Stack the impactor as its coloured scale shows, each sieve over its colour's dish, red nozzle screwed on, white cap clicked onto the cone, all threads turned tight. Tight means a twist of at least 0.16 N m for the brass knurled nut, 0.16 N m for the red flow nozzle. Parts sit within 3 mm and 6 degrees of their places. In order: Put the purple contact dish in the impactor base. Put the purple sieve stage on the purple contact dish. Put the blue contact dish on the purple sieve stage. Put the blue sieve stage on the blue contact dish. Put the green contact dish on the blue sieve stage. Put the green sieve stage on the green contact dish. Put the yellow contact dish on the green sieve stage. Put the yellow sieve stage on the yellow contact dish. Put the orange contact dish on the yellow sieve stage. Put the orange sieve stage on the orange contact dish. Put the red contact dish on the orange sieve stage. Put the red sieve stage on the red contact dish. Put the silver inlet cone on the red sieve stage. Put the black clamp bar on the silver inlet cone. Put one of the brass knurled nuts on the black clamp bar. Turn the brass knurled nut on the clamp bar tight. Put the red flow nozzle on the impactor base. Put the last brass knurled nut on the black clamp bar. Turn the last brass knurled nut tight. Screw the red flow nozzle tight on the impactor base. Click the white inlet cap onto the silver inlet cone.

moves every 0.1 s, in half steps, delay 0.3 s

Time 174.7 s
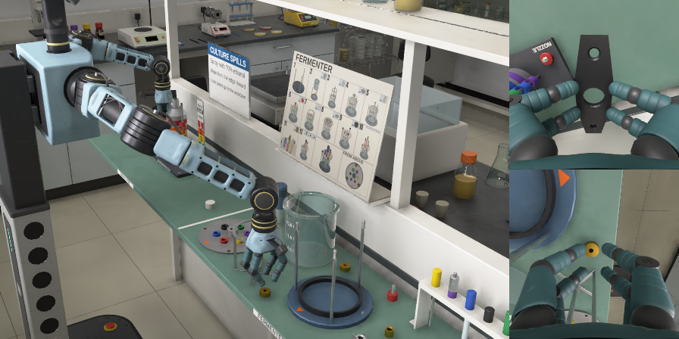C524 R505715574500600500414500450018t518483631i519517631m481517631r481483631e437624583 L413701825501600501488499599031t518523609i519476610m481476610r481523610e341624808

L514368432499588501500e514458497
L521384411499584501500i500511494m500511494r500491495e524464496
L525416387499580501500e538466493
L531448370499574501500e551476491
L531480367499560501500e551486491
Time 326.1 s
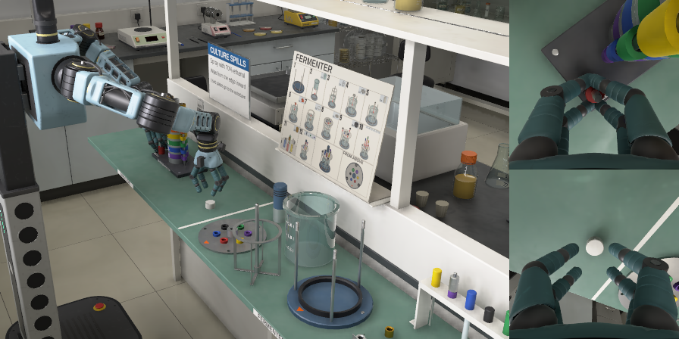C524 R463715697500600500587500451037t519474631i519526631m481526631r481474631e436630632 L411722802530594485488488401000t520499626i519494631m481495629r481504631e336627836

hold
hold
L497498500500500500500
hold
hold
L499500499
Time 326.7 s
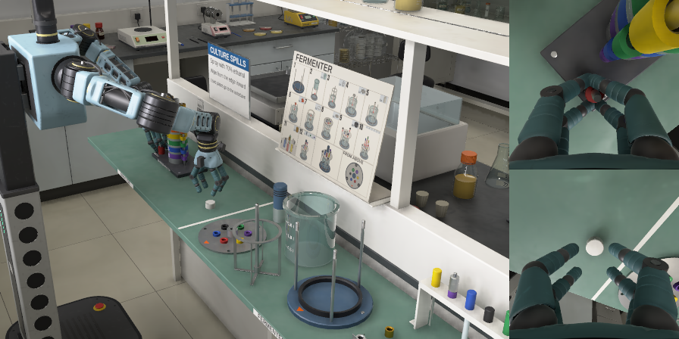C524 R463715697500600500587500451037t519474631i519526631m481526631r481474631e436630632 L411722802530594485485489402000t520499626i519493632m481496629r481504631e336627836

Lr500460465
L499500499500496500500t499490494i500532476m500526481r500470476
L497502497497490500500t499510502i500506493m500502496r500496494
L497502497496488501500t499526505i500484499m500481502r500519500
L496500499496488501500t499528505i500480500m500477502r500523501
L493488499497488503500t499525505r500522502
L489472503500486503500t500510501i500490501m500489501r500512501
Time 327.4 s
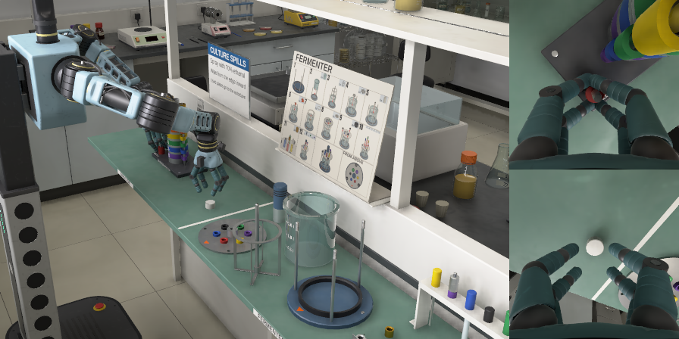C524 R463715697500600500587500451037t519474631i519526631m481526631r481474631e436630632 L411722802530594485488488401000t520501625i519492631m481494628r481506630e336627836

L484454504501478504500t500502500r500504500
L480444506503468508500t500498500i500499500m500499500
L480436506504458510500
L480436500506450511500
L484454487509446511500t500499501i500501500m500501501r500499500
